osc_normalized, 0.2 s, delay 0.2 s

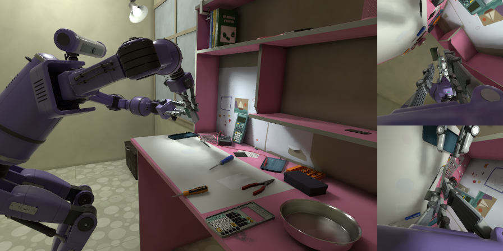R 633 -196 185, 49 11 -87, 85 18 50, 0. L 630 -83 154, 18 -98 5, 85 18 50, 32. Camera 148 -1121 328, 44 87 -21, 89 -45 2

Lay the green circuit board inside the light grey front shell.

[0.000, 0.000, 0.000, 0.000, 0.000, 0.000, 1.00, 0.010, -0.061, 0.006, 0.000, 0.000, 0.000, 0.72]
